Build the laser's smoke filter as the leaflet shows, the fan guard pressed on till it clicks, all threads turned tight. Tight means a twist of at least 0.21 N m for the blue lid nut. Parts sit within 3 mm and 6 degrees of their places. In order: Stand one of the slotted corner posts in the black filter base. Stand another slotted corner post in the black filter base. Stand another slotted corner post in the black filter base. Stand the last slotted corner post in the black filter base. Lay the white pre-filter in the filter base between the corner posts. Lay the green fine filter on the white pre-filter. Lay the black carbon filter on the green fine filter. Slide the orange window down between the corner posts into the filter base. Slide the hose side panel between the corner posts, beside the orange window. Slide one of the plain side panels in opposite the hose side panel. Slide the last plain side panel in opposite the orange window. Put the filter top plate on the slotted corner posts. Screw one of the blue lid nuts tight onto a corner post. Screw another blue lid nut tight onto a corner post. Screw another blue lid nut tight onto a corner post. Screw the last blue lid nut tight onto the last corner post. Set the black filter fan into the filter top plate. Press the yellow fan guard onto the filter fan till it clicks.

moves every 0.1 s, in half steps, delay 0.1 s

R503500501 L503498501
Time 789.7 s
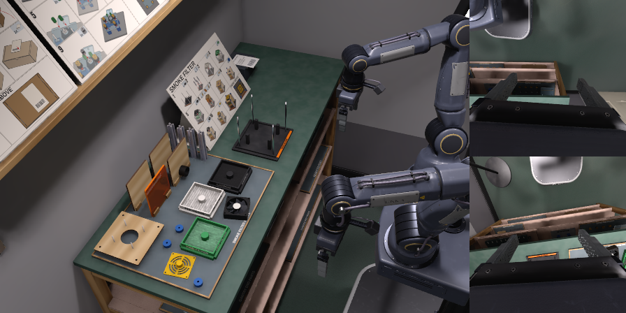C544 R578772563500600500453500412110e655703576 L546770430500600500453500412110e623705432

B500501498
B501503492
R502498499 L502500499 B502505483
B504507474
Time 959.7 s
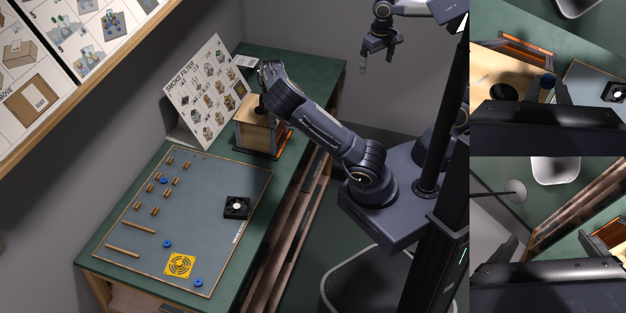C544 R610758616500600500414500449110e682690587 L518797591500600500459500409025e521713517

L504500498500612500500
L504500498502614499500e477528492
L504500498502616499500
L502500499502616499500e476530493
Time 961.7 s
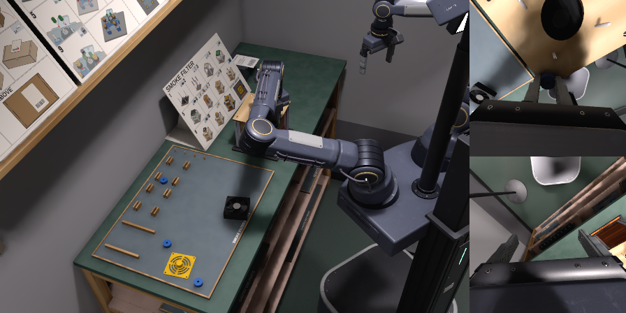C544 R610758616500600500414500448110e682690587 L518797591500600500595500533026e503742514

L502498499500504500500
L502498499500494500500
L502498499500456500500e504492503
L502498499500416500500
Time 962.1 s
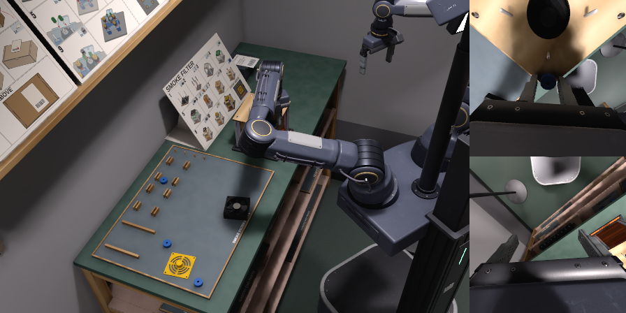C544 R610758616500600500414500449110e682690587 L518797591500600500595500533036e503742514

L504498498500396500500e509474500
L504498498500394500500
L503498501500394500500e511474503
L503498501498392501500
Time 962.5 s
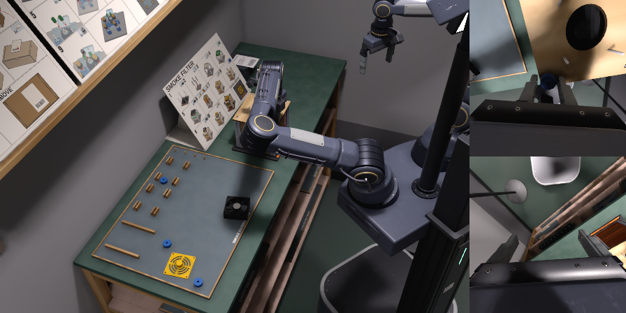C544 R609758616500600500414500448110e682690587 L518797591500600500547500588036e505736513

L502498499500392500500e513474502
L501498497500392500500
L503498496500392500500e514472501
L502496499500394500500
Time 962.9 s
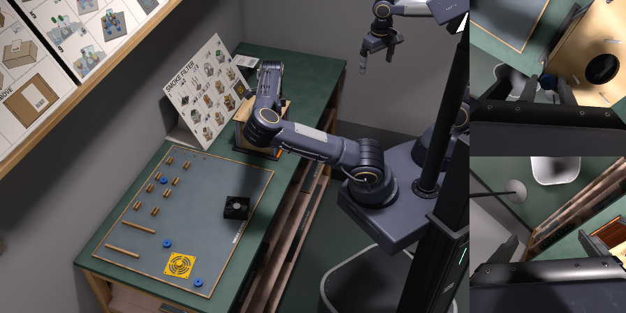C544 R610758616500600500414500449110e682690587 L518797591500600500471500596036e509730513

L503498501500394500500e516474505
L502498499500392500500
L502498499500392500500e518474504
L502498499500390500500
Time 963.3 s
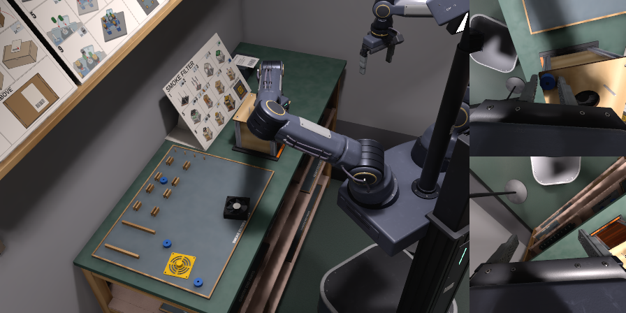C544 R610759616500600500414500449110e682690587 L518797591500600500412500548036e512723514

L504498498500392500500e517474507
L502498499500390500500
L502500499500392500500
L502498499500392500500e518478508
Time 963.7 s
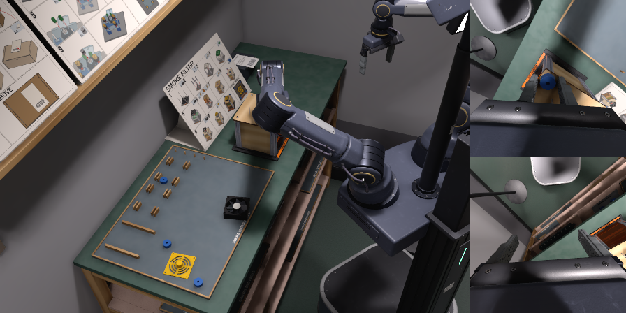C544 R610758616500600500414500448110e682690587 L518797591500600500404500472036e517717515

L504498498500390500500
L501498497500394500500
L502498499500394500500e518482508
L502498499500392500500
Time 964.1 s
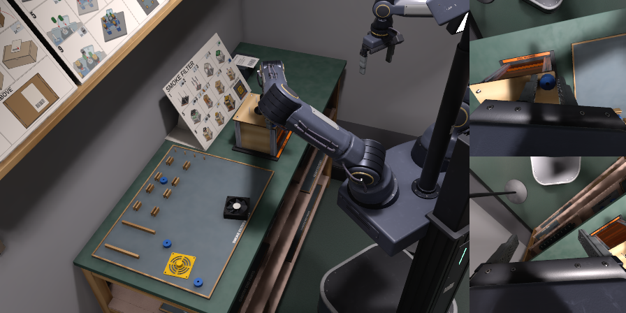C544 R610758616500600500414500449110e682690587 L518797591500600500452500412036e521713517

L502498499500390500500
L502496499500398500500e515484508
L502498499500436500500
hold
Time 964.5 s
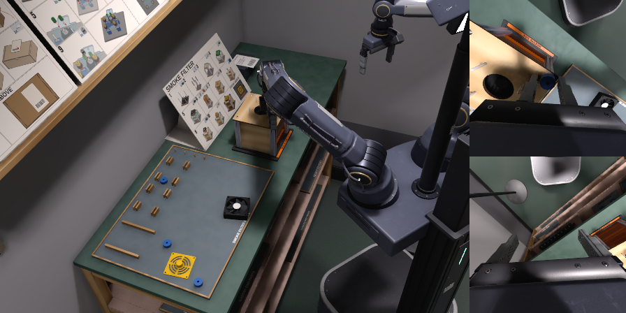C544 R610758616500600500414500448110e682690587 L518797591500600500524500403036e524710518

hold
L504498498500502500464
hold
hold
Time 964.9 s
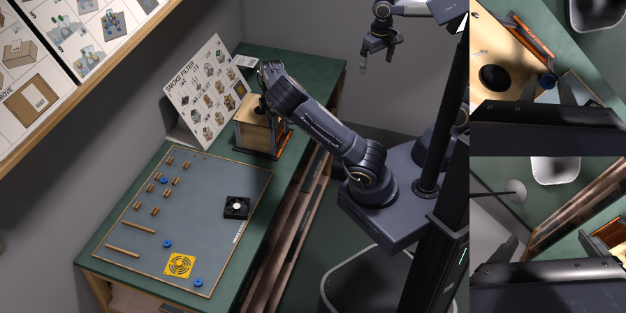C544 R610758616500600500414500449110e682690587 L518797591500600500528500404036e524710518

hold
hold
hold
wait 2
L502498499500544500500
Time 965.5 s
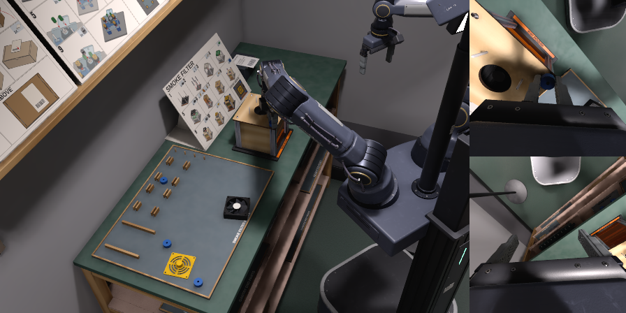C544 R610758616500600500414500449110e682690587 L518797591500600500528500404025e524710518

L502500499500588500500e483516493
L502498499500610500500
L502498499500612500500e476524490
L502498499502610499500
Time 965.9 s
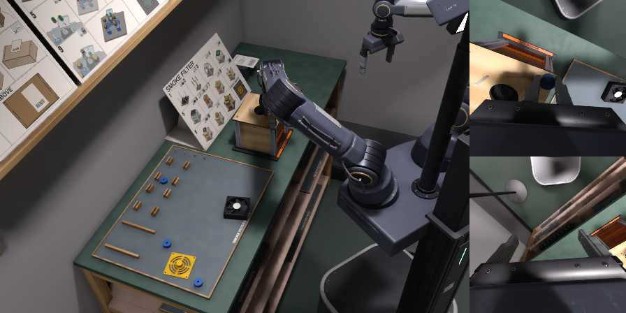C544 R610758616500600500414500449110e682690587 L518797591500600500469500405025e521713517

L502498499502614499500
L502500499502610499500e477524492
L502500499502612499500
L502500499502612499500e476530493
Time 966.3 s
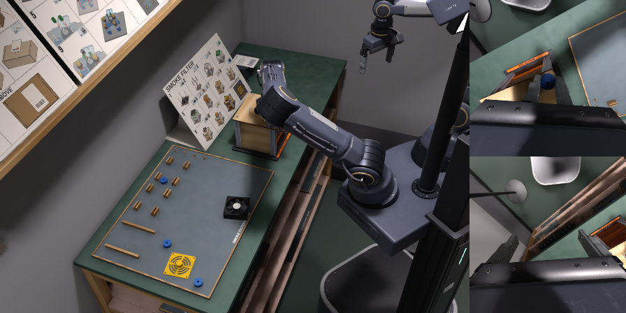C544 R610758616500600500414500448110e682690587 L518797591500600500410500457025e516718515

L502498499502612499500
L502498499502612499500e478534493
L502500499500612500500
L502498499500610500500
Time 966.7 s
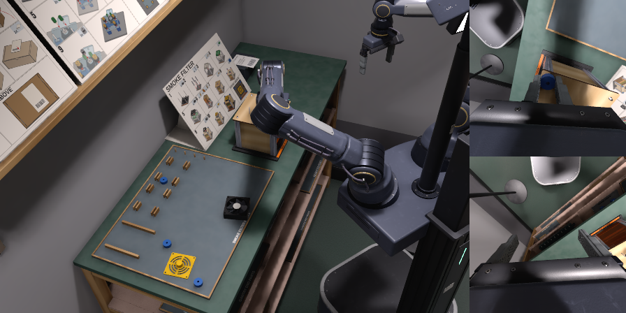C544 R610759616500600500414500449110e682690587 L518797591499600500407500536025e512724514

L502498499499612498500e478534498
L502498499499610498500
L502498499499608498500e479536500
L502498499499592498500
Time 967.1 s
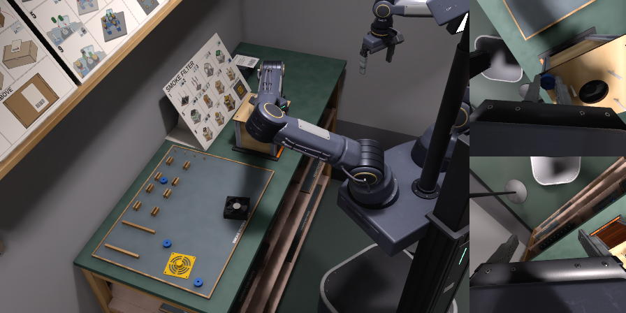C544 R610758616500600500414500448110e682690587 L518797591500600500470500595025e508730513

L502498499500570500500
L502498499500560500500
L502498499500558500500e490522503
L502498499500560500500
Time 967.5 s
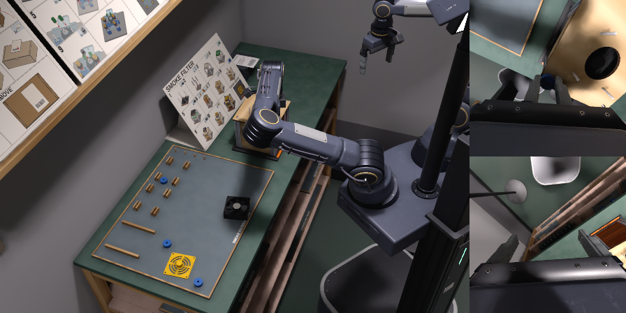C544 R610758616500600500414500449110e682690587 L518797591500600500512500599025e506734513

L502498499500558500500
L502498499500558500500
L502498499500558500500e491520505
L502498499500544500500
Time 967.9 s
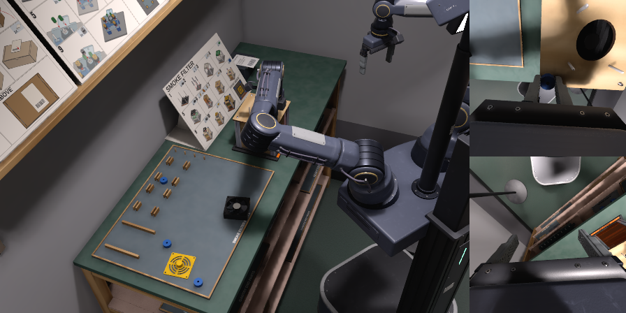C544 R610758616500600500414500448110e682690587 L518797591500600500551500586025e505738513

L502498499500530500500
L502498499500496500500
hold
hold
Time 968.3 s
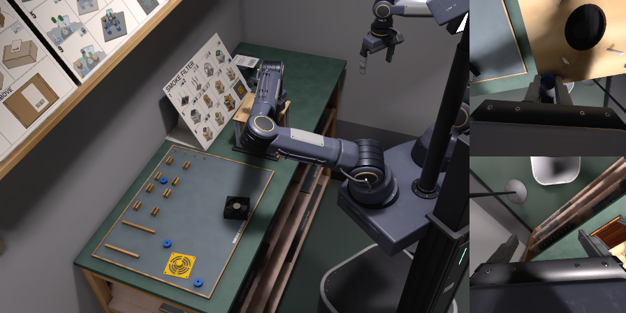C544 R610758616500600500414500449110e682690587 L518797591500600500561500579025e505738513

hold
hold
L502498499500506500500
L502498499500514500500
L502498499500514500500
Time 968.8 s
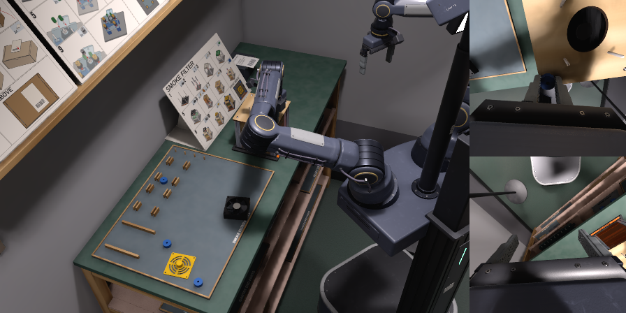C544 R610758616500600500414500449110e682690587 L518797591500600500563500578025e505738513

hold
hold
L502498499500502500511
hold
hold
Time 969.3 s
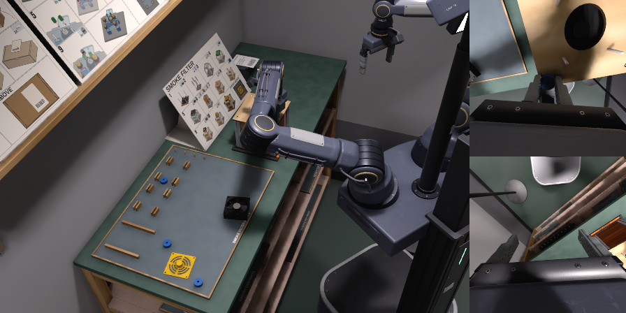C544 R610758616500600500414500449110e682690587 L518797591500600500565500576030e504738513

hold
L504494498
L504474498
L499454494501498502500e506484494
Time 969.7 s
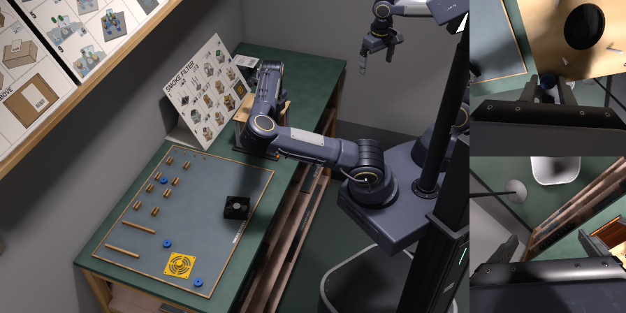C544 R609758616500600500414500449110e682690587 L518795591500600500565500576036e505737513

L484452479501488502500
L467464459500474500500
L454486448500466500500
L451506442500464500500
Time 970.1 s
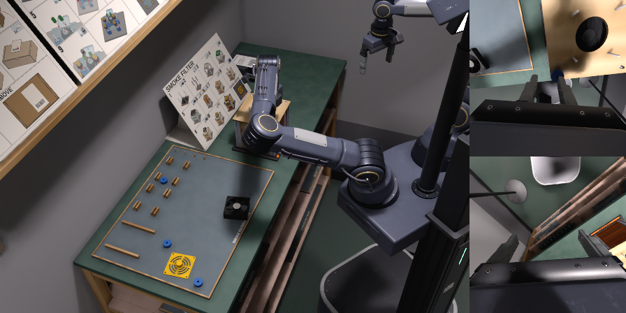C544 R610758616500600500414500449110e682690587 L511788584500600501553500585036e507733505

L451518442500464500500e508502446
L451520442500462500500e508506448
L449518443500462500500e510504451
L451518442500462500503e512500455
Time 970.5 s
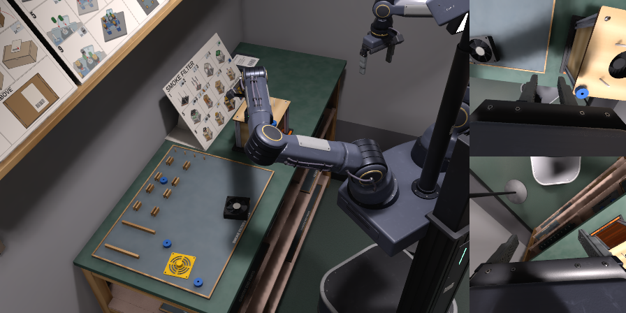C544 R610759616500600500414500449110e682690587 L500793572500600501528499596036e509733494

L451518442500464500500e512498459
L451518442498464501500e512500462
L451518442498464501500e511502465
L452518444500464500500e512504467
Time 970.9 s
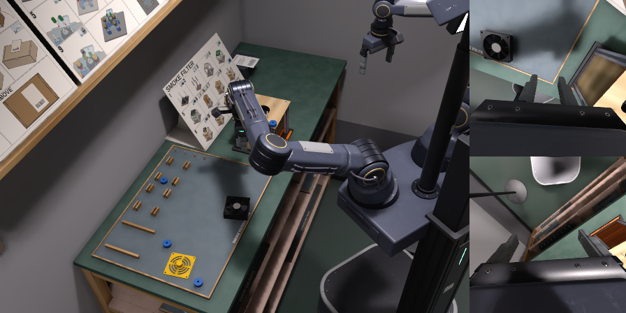C544 R609758616500600500414500448110e682690587 L489797560500600500501500600039e511733485

L452518444500462500500e511504469
L451518442500462500500e511506469
L451518442500462500500e509506475
L451518442498464501500e508508477
